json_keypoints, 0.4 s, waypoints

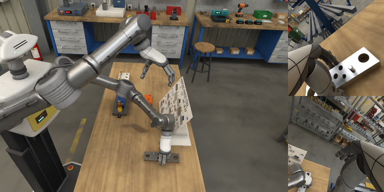R 659 129 573, 0 0 -100, 100 0 0, 104, tips 9 -10 133, 25 112 135, 7 113 135, -11 113 131. L 732 133 16, -1 0 -100, -23 97 0, 66, tips 12 -10 134, 26 -92 135, 7 -92 135, -11 -43 71. Base. Camera 786 -555 1031, -20 75 -63, 96 28 3
{"right": {"points": [659.4, 129.5, 692.6, 597.3, 129.2, 572.7, 721.0, 129.2, 572.4], "thumb": [8.8, -10.0, 133.1], "index": [24.9, 112.2, 134.9], "middle": [6.5, 112.7, 135.3], "ring": [-11.4, 113.1, 131.3]}, "left": {"points": [732.5, 132.6, 136.1, 721.8, 174.3, 16.1, 741.3, 90.8, 16.1], "thumb": [11.9, -10.0, 134.0], "index": [26.0, -92.0, 135.1], "middle": [7.0, -91.8, 135.1], "ring": [-10.6, -43.3, 70.9]}, "base": [0.0, 0.0, 0.000]}

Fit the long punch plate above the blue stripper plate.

{"right": {"points": [658.8, 129.7, 692.8, 596.8, 129.5, 572.9, 720.5, 129.4, 572.7], "thumb": [8.8, -9.9, 133.1]}, "left": {"points": [732.3, 131.9, 134.7, 722.6, 170.6, 14.8, 740.7, 93.0, 14.7], "thumb": [12.9, -14.5, 134.0], "index": [26.0, -87.5, 135.1], "middle": [6.9, -88.4, 134.8], "ring": [-10.6, -43.7, 70.5]}, "base": [0.0, 0.0, -0.001]}
